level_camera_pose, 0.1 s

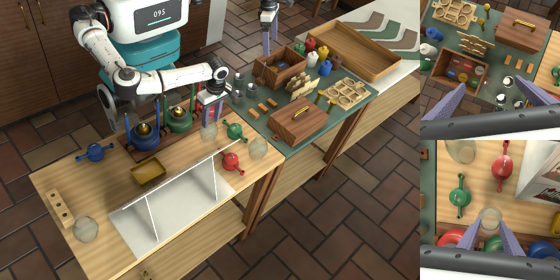R 98 964 919, 0 100 0, -77 0 -64, 48. L 348 830 1271, 24 97 -9, -36 0 -93, 128. Base. Camera 1059, 8 76 65, 100 -10 0
R524741480500600500423500436048 L587707568524597491464500407128 B500500500

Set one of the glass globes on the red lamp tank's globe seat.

R525735481500600500423500436043
